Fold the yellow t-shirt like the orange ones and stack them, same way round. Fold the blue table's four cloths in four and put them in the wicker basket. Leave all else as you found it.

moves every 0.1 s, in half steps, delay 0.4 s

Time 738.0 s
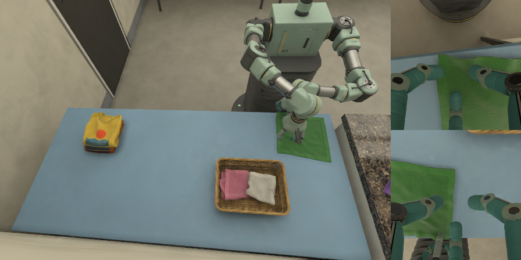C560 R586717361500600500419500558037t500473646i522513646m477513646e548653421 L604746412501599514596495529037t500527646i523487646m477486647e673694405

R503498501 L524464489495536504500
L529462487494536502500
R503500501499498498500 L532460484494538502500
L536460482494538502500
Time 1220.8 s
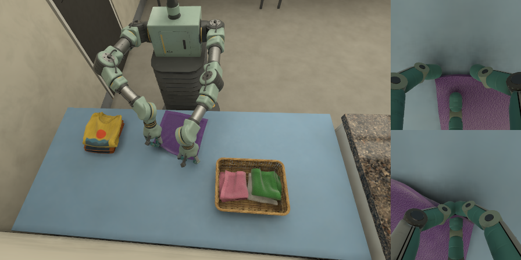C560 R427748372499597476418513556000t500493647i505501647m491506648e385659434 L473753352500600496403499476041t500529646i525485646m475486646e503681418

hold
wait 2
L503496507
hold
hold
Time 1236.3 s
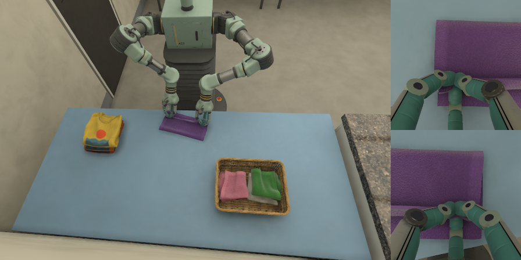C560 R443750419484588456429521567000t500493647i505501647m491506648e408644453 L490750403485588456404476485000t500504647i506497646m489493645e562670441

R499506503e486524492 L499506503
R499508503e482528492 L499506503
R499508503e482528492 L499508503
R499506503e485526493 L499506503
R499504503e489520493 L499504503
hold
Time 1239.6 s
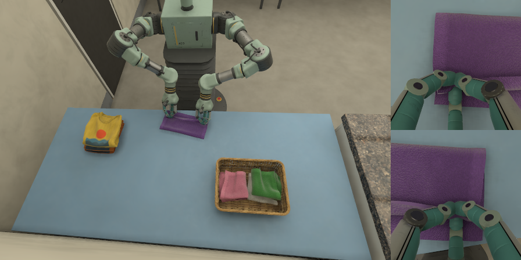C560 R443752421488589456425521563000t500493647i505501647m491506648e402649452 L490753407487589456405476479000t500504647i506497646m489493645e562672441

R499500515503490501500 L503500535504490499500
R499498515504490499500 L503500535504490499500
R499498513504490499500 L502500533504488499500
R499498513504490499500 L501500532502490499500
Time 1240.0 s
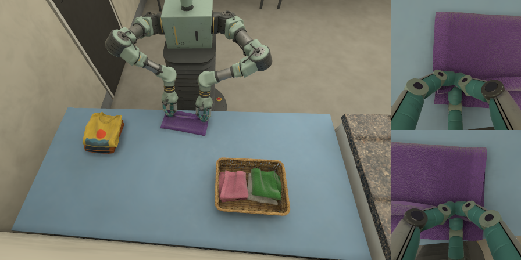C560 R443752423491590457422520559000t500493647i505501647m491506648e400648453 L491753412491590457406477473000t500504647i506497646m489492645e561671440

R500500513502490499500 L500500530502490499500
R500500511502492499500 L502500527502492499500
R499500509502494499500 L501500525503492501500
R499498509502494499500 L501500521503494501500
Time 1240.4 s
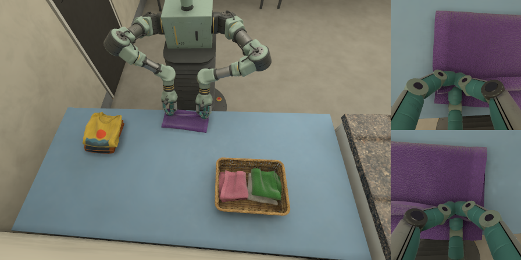C560 R443752425493591458418519555000t500493647i505501647m491506648e398648454 L492753417494591458408478467000t500504647i506497646m489492645e560671440

hold
L499500509502498499500
L500500506
hold
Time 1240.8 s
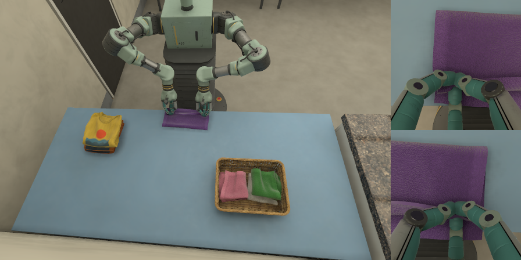C560 R443752426496591459416519551000t500493647i505501647m491506648e397648454 L492753421496591459410479463000t500504647i506497646m489492645e558671440

hold
L500500506
L501500508
L500500511
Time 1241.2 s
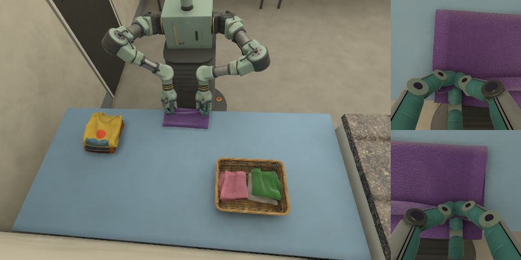C560 R443752427497591460415519549000t500493647i505501647m491506648e396647454 L492753422496591459410479461000t500504647i506497646m489492645e558671440

L500500513
L501500515
L501500515
L500500513
L500500511
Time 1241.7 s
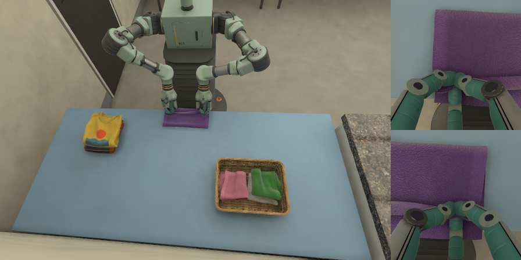C560 R443752427497591460415519549000t500493647i504501647m491506648e396647454 L492753423496591459410479461000t500504647i506497646m489492645e558671440

hold
hold
hold
R501496502t500531476i462479460m542476459 L499496503t500469476i465519465m533521471
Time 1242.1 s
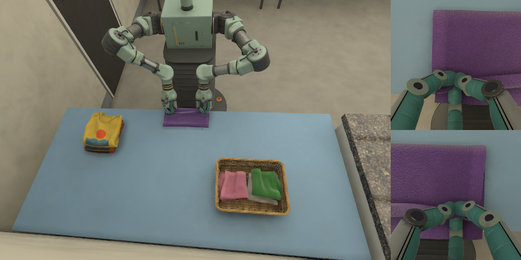C560 R443752427497591460415519549000t500493647i504501647m491506648e396647454 L492753425496591459410479461000t500504647i506497646m489492645e558671440

R501494502t500520485i473486474m531482473e489508500 L499492503t500481485i475513477m524515481
R501490502t500496496i499501493m505496492e485510501 L499486503t500506496i499500494m503503496
R499488503t500483499i519512499m486508498e479516501 L499484503t500519499i517489500m487494501
R499486503t500478501i522515500m482510499e484512502 L499482503t500524501i520486502m484491503
R499488503t500476502i524517502m480511500e485512501 L501482502t500524502i521486503m483489504
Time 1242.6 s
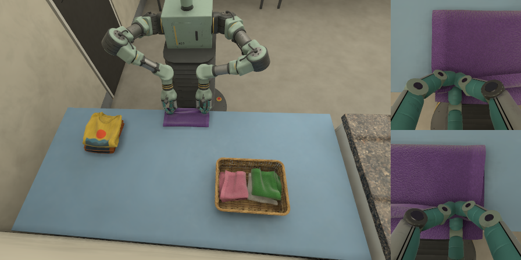C560 R443752427497591460415519549000t500493647i505501647m491506648e396647454 L492753425496591459410479461000t500504647i506497646m489492645e558671440

R500490504t500489501i511508501m490506500e483516500 L501486504t500512501i510494501m492495502
R500494506t500498500i503502500m497502500e487516499 L501492508t500503500i503499500m498499500
R500496511i498499501m501499501e491512499 L500496511i499501500
R502496510e497508499 L500498513
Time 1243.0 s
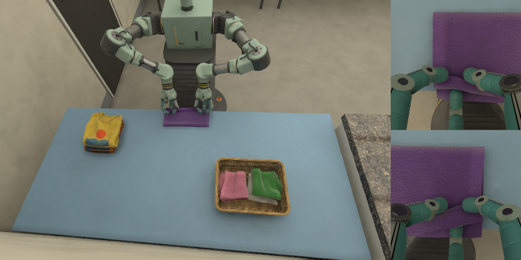C560 R443750427497591460415519549032t500475646i520511646m479512646e394649455 L492751425496591460410479461033t500524646i521488646m478488646e558670440

R501498515 L501498515t500499500
R502498516 L502498516
R501498521i500499500 L501498519
R501498521 L501498521
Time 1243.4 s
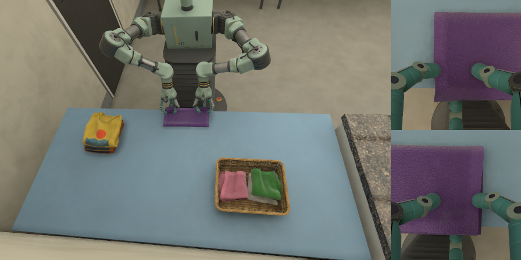C560 R443750428497591460415519549046t500469646i527516646m473516647e391650455 L492750426496591460410479461046t500531646i527485646m473485646e558669440

R501498521 L502498523
R501496521 L501496521
R501486519 L500486517
R501474515 L499474513
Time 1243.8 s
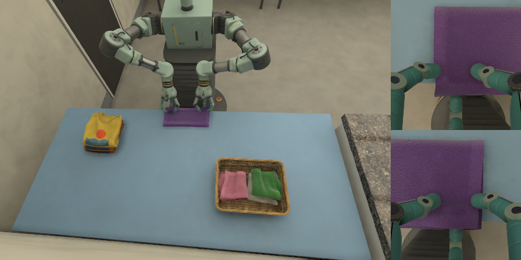C560 R443750430497591460415519549044t500470646i526515647m474515647e391651455 L493750428496591459410479461045t500530646i526485646m473485646e558669440

R500464511 L500464511
R501462508 L502462510
R500472506 L500472506
L500484504
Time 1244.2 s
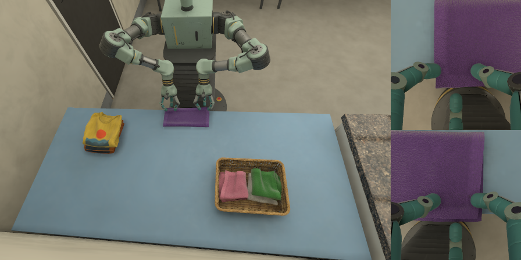C560 R443749433497591460415519549044t500470646i526515647m474515647e392650455 L493749431496591460410479461045t500530646i526485646m473485646e558669440

hold
hold
R499496496501498502500 L501496502499494503500t500505500i504497500m496498500
R500492489503496501500 L501494502500488504500t500506500i505497500m495497500
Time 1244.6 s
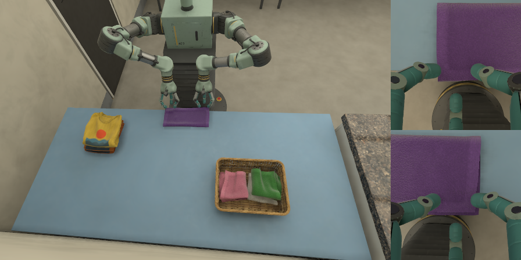C560 R444744434497591460415519549044t500470646i526515647m474515647e391646457 L493744432496591459410479461045t500530646i526485646m473485646e558665441

R500490483503494503500 L501494502498482507500i505497500
R500490478505492502500 L503494501499480509500
R502490476505490502500 L503494501500476511500
R501490474505490502500 L503492503500474513500
R505490473505488502500 L503492503499470513500
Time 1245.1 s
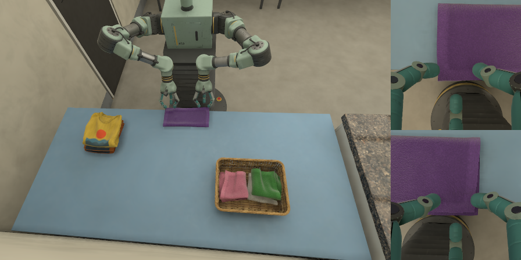C560 R443743433496592460415518549044t500470646i526515647m474515647e391646457 L493744432496591459412478459051t500534646i529483646m471484646e558665441

R506488470506488504500e509492501 L503492503499468513500
R508488469506486504500e513492500 L501494502499466513500
R509488467508486504500e515492499 L503494501499464515500
R511488466508486504500 L503494501499462515500
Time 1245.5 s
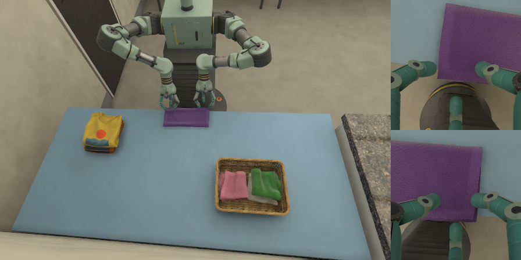C560 R444742429497593463412515545044t500470646i526515647m474515647e390645458 L493743432496591459419473448056t500536646i531482646m468482646e559666441

R513490465508486504500 L503494501498462518500
R515490467508484504500 L503494501498460518500
R518490468508484504500 L503494503498458518500
R520490467510482503500 L503494503499456520500
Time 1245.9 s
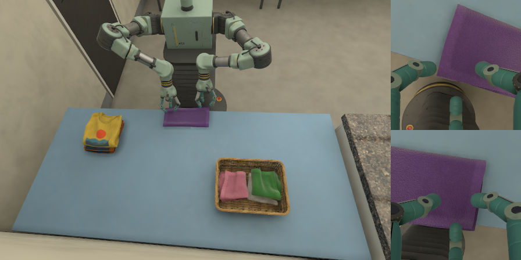C560 R445741424498594466409512539044t500470646i526515647m474515647e392643458 L494742432497591458431468435056t500536646i531482646m468482646e560668441

R522490468510484505500 L503494503499456520500
R525492469510482505500 L503496501497456520500
R528492472508482505500 L503496501499454520500
R529492474508482504500 L501496502497454520500
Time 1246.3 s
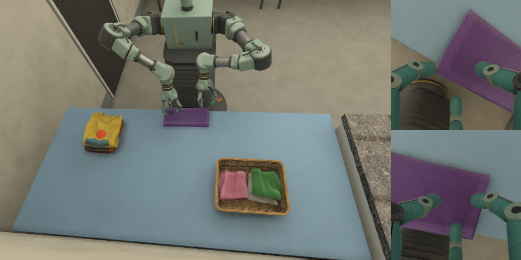C560 R447740419498595470406509532044t500470646i526515647m474515647e394643457 L494742432498590457451461422056t500536646i531482646m468482646e561671441

R530494478508482504500 L501496502499452520500
R531496480510482505500 L501498504499452520500
R535496485510482505500 L501498502499452520500
R536496487510480505500 L501498502498452522500e502512499
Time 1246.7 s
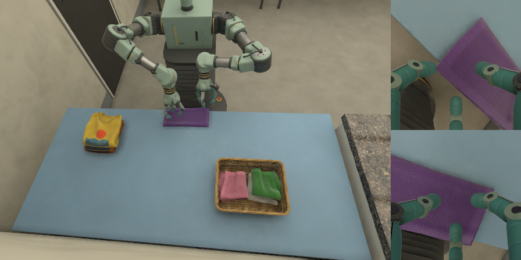C560 R451739413499597475403504523044t500470646i526515647m474515647e398644455 L495741432499590456476457413056t500536646i531482646m468482646e562674440

R539496490510476503500 L501498502496454523500e496498500
R540498492509474501500 L501498502496454523500
R544498492511472500500 L501498502495454521500e495496498
R547500493511472500500 L501502502495456521500e499500498
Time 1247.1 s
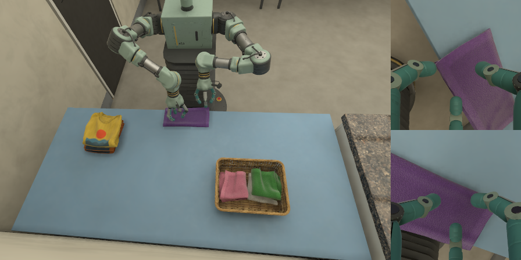C560 R456738410498598480401501513044t500470646i526515647m474515647e404646453 L495741432501589455504455411056t500536646i531482646m468482646e561678440

R548502492511472500500 L501502502495456521500e493494498
R550504492509472501500 L501502502496458523500e494490500
R553502493509474501500 L501502502496458523500e494490500
R553502493509474501500 L501502502497458520500e493490498
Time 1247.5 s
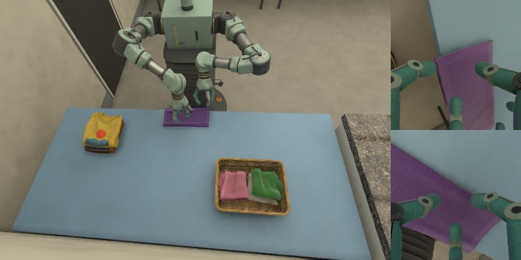C560 R462738408499599486400499500044t500470646i526515647m474515647e409648451 L495741432501589453532456416056t500536646i531482646m468482646e561678440

R554506495509476501500 L501504502497460520500
R553504493508476499500 L500504500496462518500e493500498
R553506493508476499500 L498504501496462518500e497500497
R552504496508478499500 L498506501496464517500
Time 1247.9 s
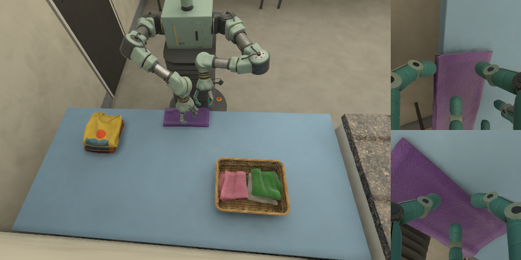C560 R470739406501600492401499484044t500470646i526515647m474515647e417652449 L496742432502588452556459428056t500536646i531482646m468482646e560676440

R550504496507478502500 L498504501497466516500
R547504500506480500500 L499504503497468516500
R544506498506482500500 L498504501497472514500
R540506498506484500500 L498502501497474514500
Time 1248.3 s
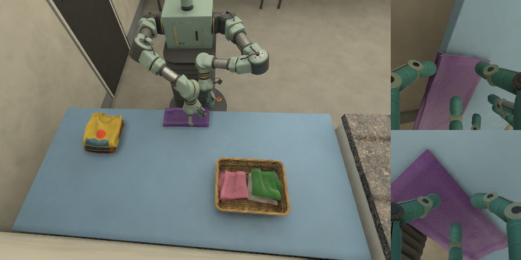C560 R479740405501600497404500471044t500470646i526515647m474515647e426656447 L496743431503587451575465443056t500536646i531482646m468482646e559675439

R538504499506484500500 L498504501498476511500
R534502500504486500500 L498502501498478511500
R530502501504488500500 L499502503499480509500e502508499
R520502503
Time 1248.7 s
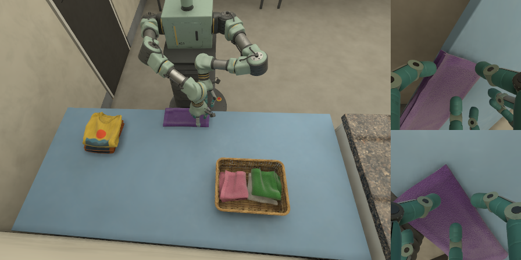C560 R486741404501600501408501462044t500470646i526515647m474515647e435661447 L496744431504587450585471457056t500536646i531482646m468482646e558677439

R509500501500496500500
L499498503498498501500
hold
hold
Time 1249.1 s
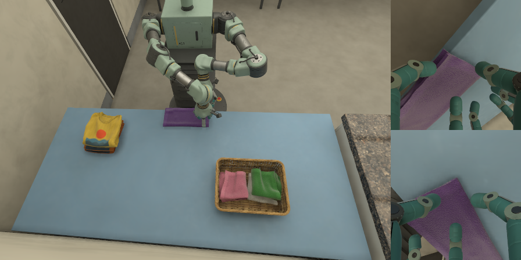C560 R493742404500600505412503453044t500470646i526515647m474515647e442665448 L496745431505586450593477470056t500536646i531482646m468482646e558680439

hold
hold
R498496505
hold
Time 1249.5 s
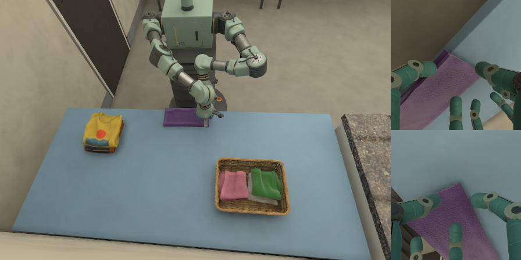C560 R494743403500600505412503452044t500470646i526515647m474515647e445666448 L496745431505586450594478473056t500536646i531482646m468482646e557680439

R496496506
hold
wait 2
R499502503 L496504501
R501508504 L496512501e497500499
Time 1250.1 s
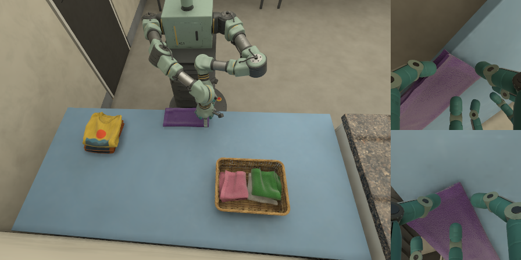C560 R494743404500600505412503452044t500470646i526515647m474515647e444666448 L496745431505586449594478473056t500536646i531482646m468482646e557680439

R501516504 L496520501e493502498
R501522504e505534496 L496526501e490496495
R501526504 L496528500e492498496
R501528504 L495530498e492500496
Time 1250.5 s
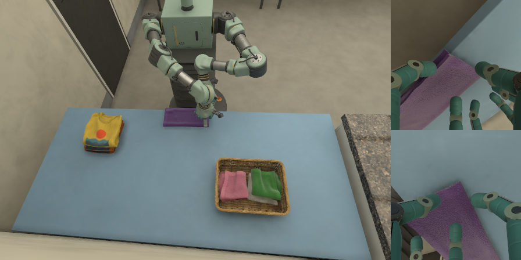C560 R494743404500600505412503452044t500470646i526515647m474515647e444666448 L496745431505586449594478473056t500536646i531482646m468482646e557680439

R499528503 L497530497e490498497
R499526503 L497530497e492500496
R497522503 L499526496e489496498
R497518503 L499520496
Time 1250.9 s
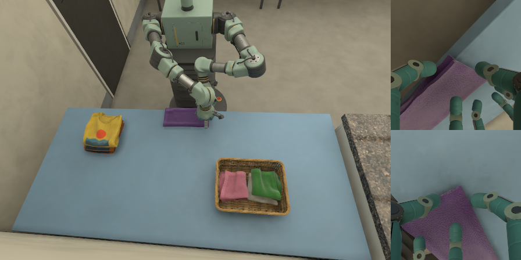C560 R495747404500600505412503452044t500470646i526515647m474515647e444669448 L496750431505586449594478473056t500536646i531482646m468482646e555679438

L497512499
hold
hold
hold
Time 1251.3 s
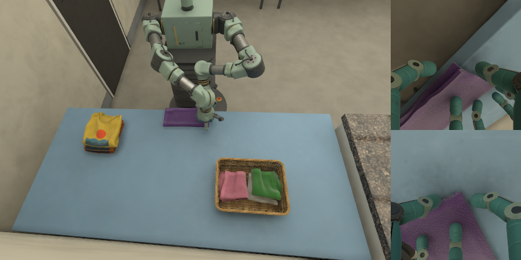C560 R495751404500600505412503452044t500470646i526515647m474515647e445672447 L496755430505586449594478473056t500536646i531482646m468482646e553679438

hold
hold
Lm500499501
L498500501m500498501
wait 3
R499498503
R499502503
R500504504
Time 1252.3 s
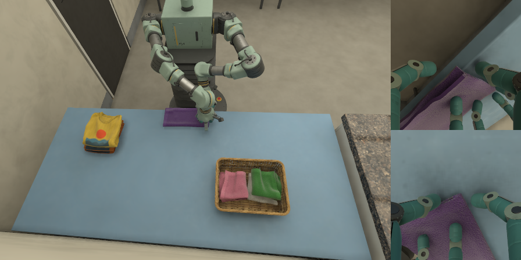C560 R495752404500600505412503452044t500470646i526515647m474515647e445674447 L495756429505586449594479473057t500536646i531482646m468482647e553679437

R498506505
R497506503
Lm500498500
R497504503
Rm500501500
Lm501497500
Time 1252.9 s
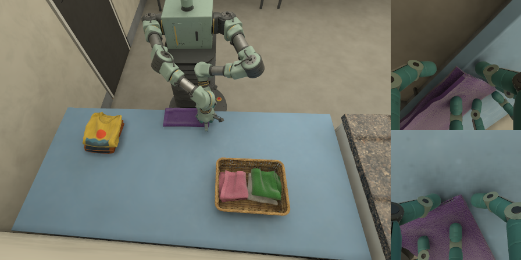C560 R495753404500600505412503452044t500470646i526515647m474515647e445674447 L495756429505586449594479473057t500536646i531482646m468482647e553679437

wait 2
R500502504t500504501i495497500m503498501 L499498503t500495500i496502500m504502500
R498502507
R499502509t500505500i495497499 L498496505i496502500
R500504511t500506499i495497499m504498500 Lt500495500i496502500m505502500
R500504511t500506499i495497499m504497500 L500496504i496502500m505502500
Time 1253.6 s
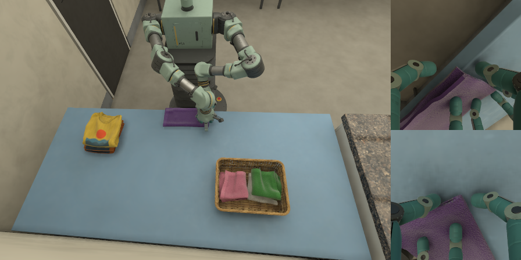C560 R495753404500600505412502452044t500470646i526515647m474515646e445675447 L495756429505586449594479473057t500536646i531482646m468482646e553679437

R500504511t500505500i496498500 L500496504t500496500i496502500m505502500
R500504511t500504500i496498500m503497500 L500494504t500496500i496502500m505502500
R500502511t500504501i497498501m503498501 Lt500496500i496502500m506502499
R500502511t500505500i496498500m502498501 L500494504t500496500i496503500m506502499
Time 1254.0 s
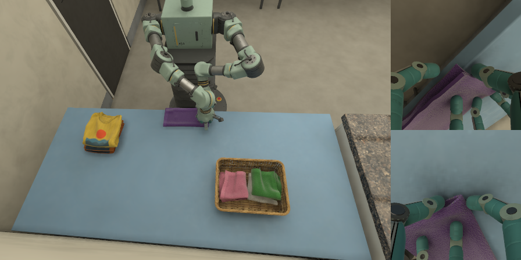C560 R495754405500600505412502452032t500476647i520511646m478514646e445674447 L495756430505586449594478473047t500530646i527484646m470484647e553679437

R500502511t500505500i496498500m502498501 Lt500496500i496503500m506502499
R500504511t500506500i495497500m502497501 Lt500496500i496503500m506502500
R502504510t500506500i495497500m502498501 L500496504t500495500i496502500
R502504510t500506500i495497500m502498501 L498494505t500495500i496502500m506502500
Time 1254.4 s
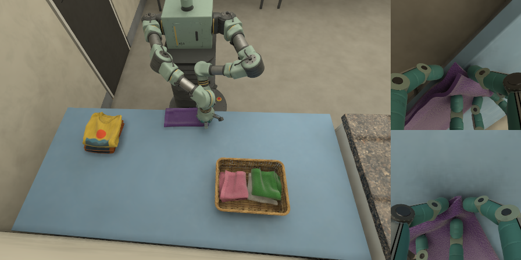C560 R495754406500600505412502452022t500482647i516509647m483511646e444674447 L495755430505586449594478473038t500525646i522487646m473486647e553679437

R502504510t500506499i494497499m502497501 Lt500495500i496502500m507502499
R500504511t500507499i493496499m498500501 L498494505t500495500i496502500m507503499
R500504513t500507499i493495498 Lt500495500i496503500m507503499
R500504513t500507496i490493494m505495497 L500496504t500495500i496503500m506503499
